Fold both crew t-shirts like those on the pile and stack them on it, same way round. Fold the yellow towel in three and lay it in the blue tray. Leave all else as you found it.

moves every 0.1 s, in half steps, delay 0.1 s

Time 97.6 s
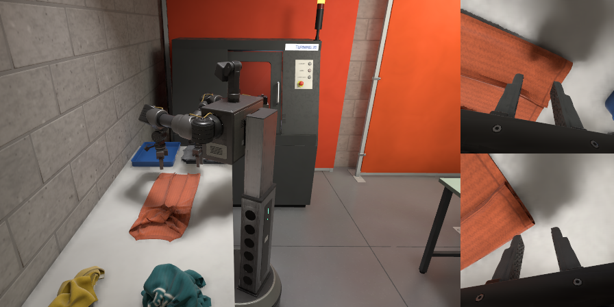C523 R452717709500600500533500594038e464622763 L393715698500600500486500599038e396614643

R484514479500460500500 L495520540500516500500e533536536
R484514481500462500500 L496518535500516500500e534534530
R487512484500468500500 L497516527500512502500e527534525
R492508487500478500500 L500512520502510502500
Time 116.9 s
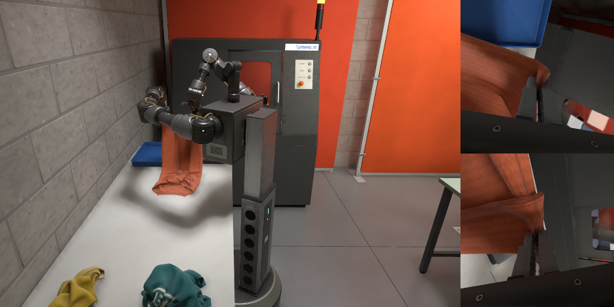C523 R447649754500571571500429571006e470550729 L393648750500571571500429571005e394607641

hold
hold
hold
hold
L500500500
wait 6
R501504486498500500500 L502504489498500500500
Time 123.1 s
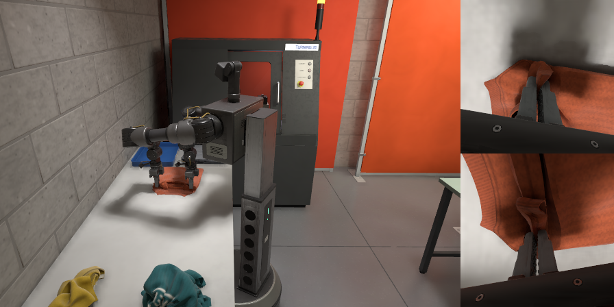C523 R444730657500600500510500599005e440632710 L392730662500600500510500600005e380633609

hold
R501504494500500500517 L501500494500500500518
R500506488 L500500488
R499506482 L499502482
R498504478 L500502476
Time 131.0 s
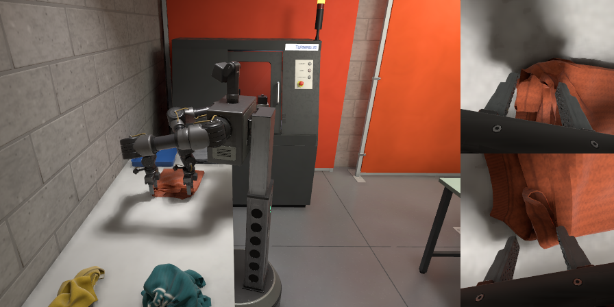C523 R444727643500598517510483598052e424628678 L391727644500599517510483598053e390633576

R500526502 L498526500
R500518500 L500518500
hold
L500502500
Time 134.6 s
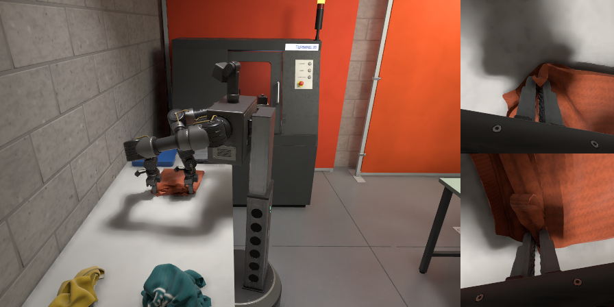C523 R445731648500598518510482598008e424631682 L391733649500598518510482598007e392638582

hold
hold
R500500498 L499496496
R499492496 L499488492
R499486496 L499482492
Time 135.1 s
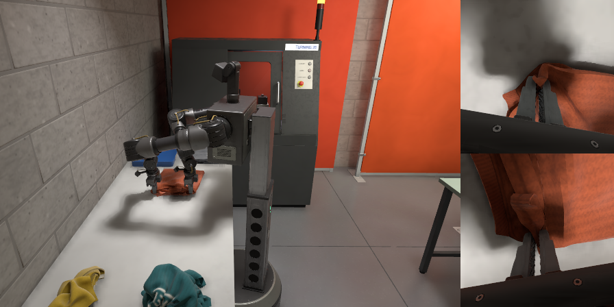C523 R445731648500598518510482598008e424631682 L391732649500598518510483598007e392638582

R501482496 L499478492
R501480496 L499476494
R501480494498498500500 L501476494
hold
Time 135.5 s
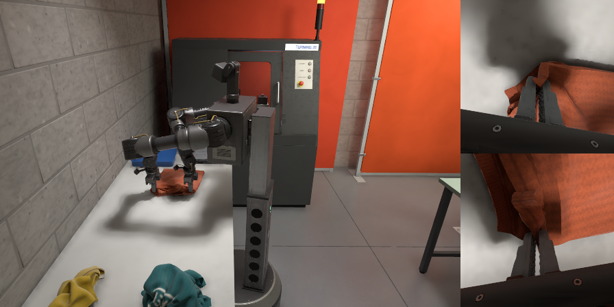C523 R445727647500598518510483598007e423628682 L391728647500598517510483598007e391635580

L500494498
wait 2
R500500502500502500500 L501500504 B500500501
R501500504 L501500506 B500500504
R501500506500502500500 L501500508 B500500509
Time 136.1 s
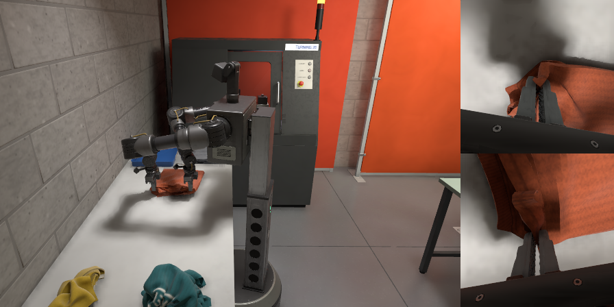C523 R445726647500599517510483598007e423627682 L391727647500599517510483598007e391634579

R501500506500502500500 L502500510500502498500 B500500514
R501500506500504500500 L503500514500504498500 B500500518
R504500509500504500500 L501500518500506500500 B500500520
R505500513500504500500 L502500524500506502500 B500500521
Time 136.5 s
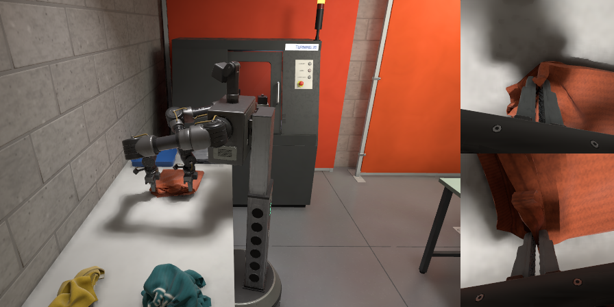C523 R444726645500599517508483598007e421627680 L391727645500599517508483598007e393634577

R503500518500506500500 L504500530500506500500 B500500521
R504500520500508500500 L504500532500506500500 B500500519
R504500520502508500500 L504500532500508500500 B500500517
R504500520502506500500 L504500532500508500500 B500500513
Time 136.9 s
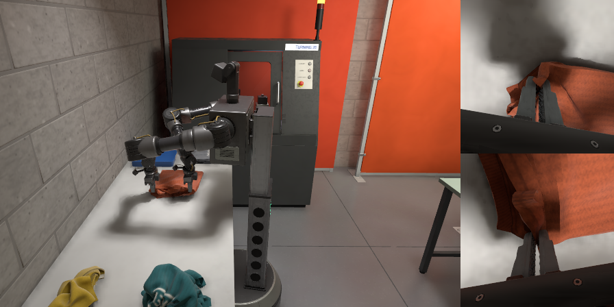C523 R444726644499599517506484598007e418627677 L391727642500599517506483598007e396634575

R503500516500506500500 L503500528500506500500 B500500509
R503500514500506500500 L503500526500506500500
R502500512 L502500522
R502500512500504500500 L501500518498504500500
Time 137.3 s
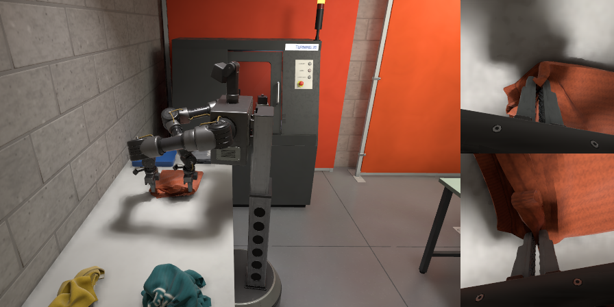C523 R444726645500599517508483598007e416628677 L391727644500599517507483598007e398635577

R501500508 L500500512
L501498506500502500500
hold
hold
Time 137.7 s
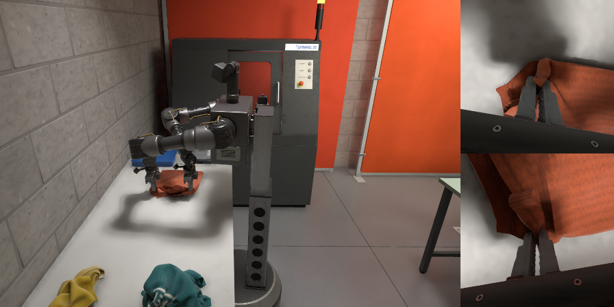C523 R445726647500599517510483598007e416628678 L391727647500599517509484598007e398634580

hold
hold
hold
hold
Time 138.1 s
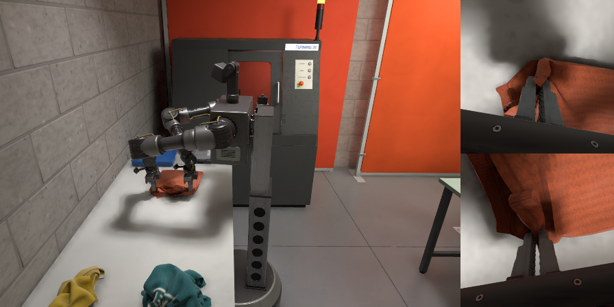C523 R445726647500599517510483598007e416628678 L391727647500599517509483598007e398634580

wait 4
R500504500 L501506496
R500510500 L503512493
R500514500 L504516489
R502514502 L502514491500502502500
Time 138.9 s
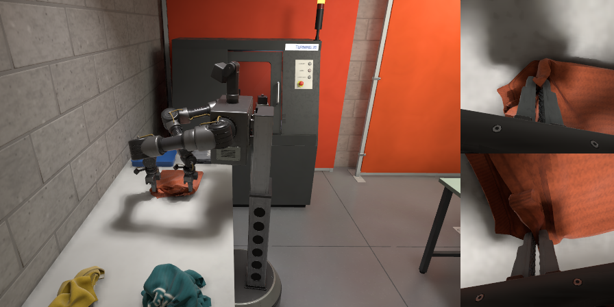C523 R444727647500599517510483598007e416628678 L392728646500599517509483598007e398635579

R502508502 L503510493
hold
hold
hold
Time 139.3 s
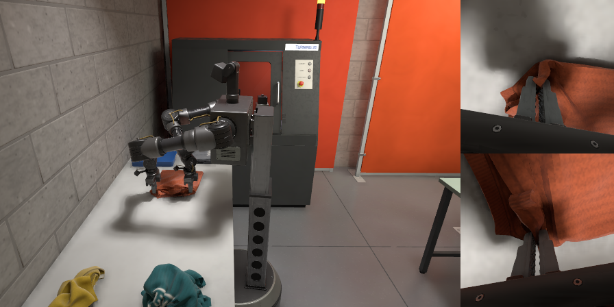C523 R445729647500599517510483598007e416630678 L392730645500599517510483598007e399636578

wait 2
L500496500502500498540
L502494498502500498540
L501492496502500498540
L503494495500500498540
L501496496
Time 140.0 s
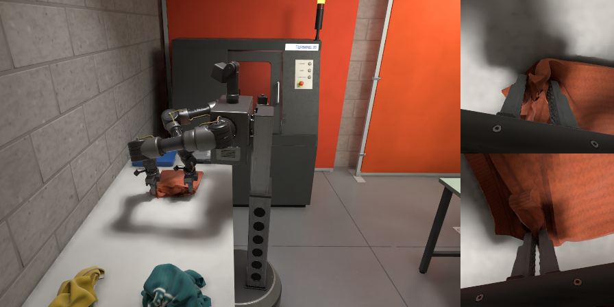C523 R445729647500599517510483598007e416630678 L392729645501598518510482598037e398636577

L501498496500500498500
hold
L500500498
hold
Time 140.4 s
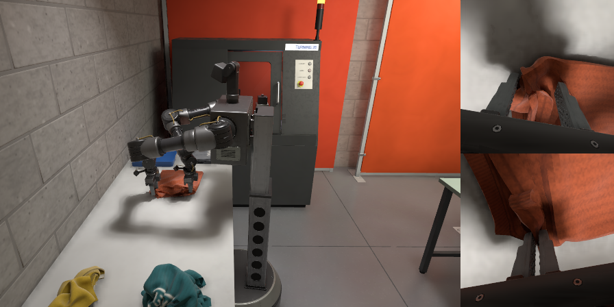C523 R445729647500599517510483598007e416630678 L392729644502598518510482598056e398636576

hold
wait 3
L502508500
L502514500
L502520500
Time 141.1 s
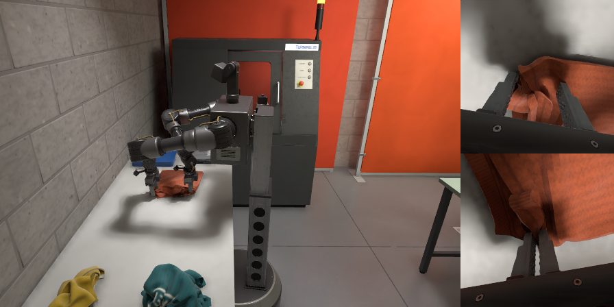C523 R445729647500599517510483598007e416630678 L392729644502598518510482598056e398636576

L500518500500500502500
L500514500
hold
hold
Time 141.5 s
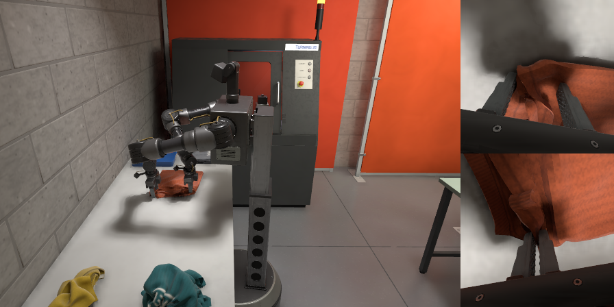C523 R445729647500599517510483598007e416630678 L392732644502598518510482598056e399638576

hold
L500500502502500500490
L501502504
L501504506504500499500
L501504508
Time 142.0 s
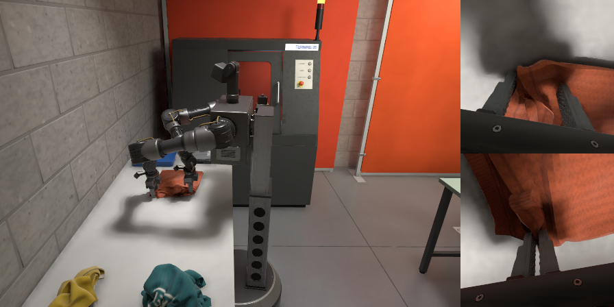C523 R445729647500599517510483598007e416630678 L392733644502598519510481598052e399639576

L501502506504500499500
hold
hold
hold
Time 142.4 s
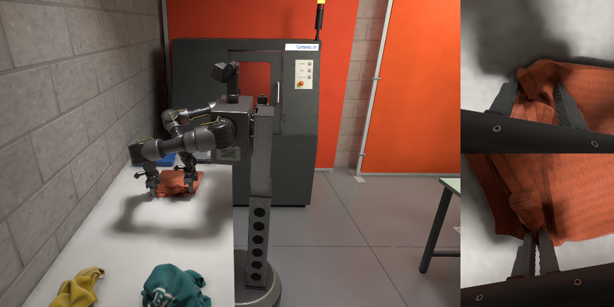C523 R445729647500599517510483598007e416630678 L393733645502598520510480597046e399639576

hold
L500504502500500500490
L501504506502500500500
L500504508506500499500
L500504508508500499500
L500502508
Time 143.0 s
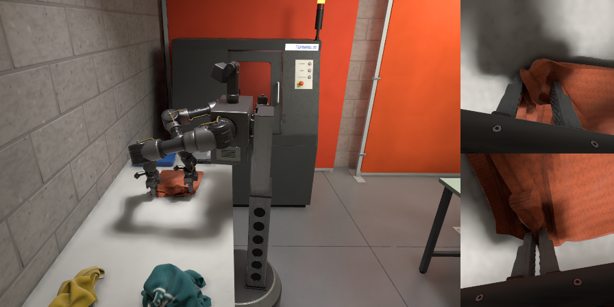C523 R445729647500599517510483598007e416630678 L393733645502598521510479597036e399639576

L501504506504500499500
hold
L501504506
hold
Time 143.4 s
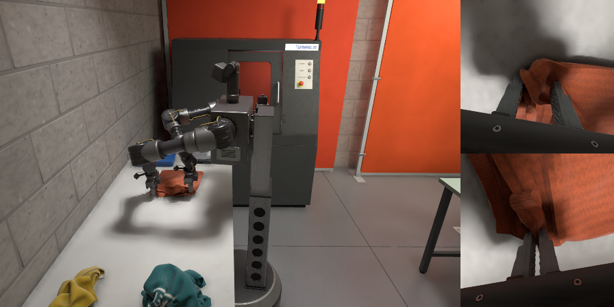C523 R445729646500599517510483598007e416630678 L393733646503597524510476597037e399640574

hold
L501504508504500501491
L500502512508500500500
L501502514512500500500
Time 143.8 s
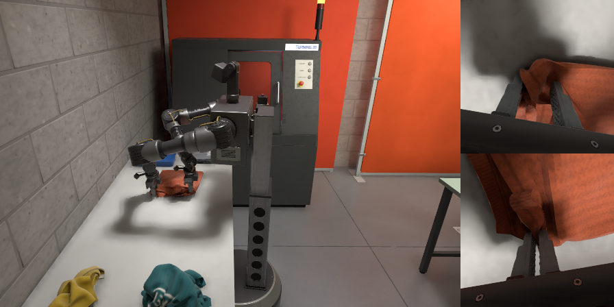C523 R445729647500599517510483598007e416630678 L393733646502597524510476597037e399640574

L500502512512500500500
L500500508510500500500
hold
L501502504504500499500
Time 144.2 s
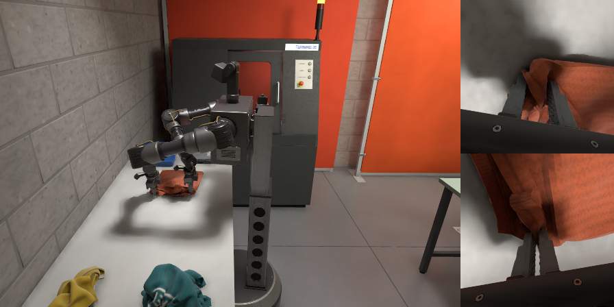C523 R445729647500599517510483598007e416630678 L393732648502595530510469595028e400641571

hold
hold
L500502502502500500492
L501504504506500499500
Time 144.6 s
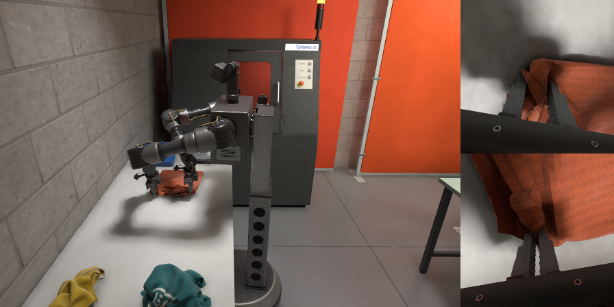C523 R445729647500599517510483598007e416630678 L393732648503595531510469594028e400642570

L501504504510500498500
L501504504512500500500
L500502502512500500500
hold
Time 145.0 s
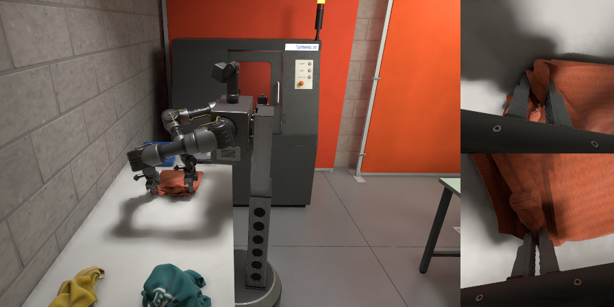C523 R445729647500599517510483598007e416630678 L393732648503593537509463592020e400643568

L500504502504500499500
hold
hold
hold
